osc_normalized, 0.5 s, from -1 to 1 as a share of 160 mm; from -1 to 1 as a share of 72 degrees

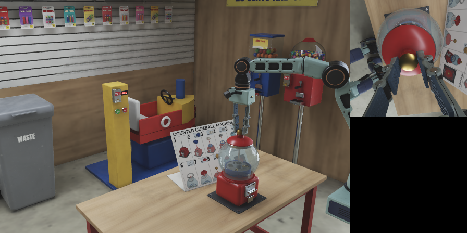R 481 249 1088, -2 0 -100, 100 10 -2, 32. Base. Camera -413 1361 1604, 73 -60 -31, -64 -77 0

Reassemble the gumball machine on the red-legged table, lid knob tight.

[0.003, -0.004, 0.006, 0.003, -0.005, -0.020, 0.66, 0.000, 0.000, 0.000]
